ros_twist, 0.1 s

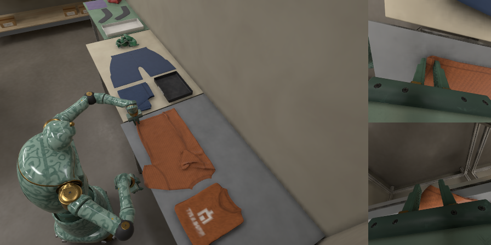R 454 -217 786, 42 4 -91, 1 100 5, 39. L 621 259 814, 6 1 -100, 100 -1 6, 17. Base. Camera 374 -845 2193, 33 53 -78, 88 -48 4

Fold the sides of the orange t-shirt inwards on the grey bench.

right_twist: {linear: {x: 0.000, y: 0.000, z: 0.000}, angular: {x: 0.00, y: 0.00, z: 0.00}}
right_gripper: {position: 0.039}
left_twist: {linear: {x: 0.007, y: -0.002, z: 0.000}, angular: {x: 0.00, y: 0.00, z: 0.00}}
left_gripper: {position: 0.017}
cmd_vel: {linear: {x: 0.000, y: 0.000}, angular: {z: 0.00}}
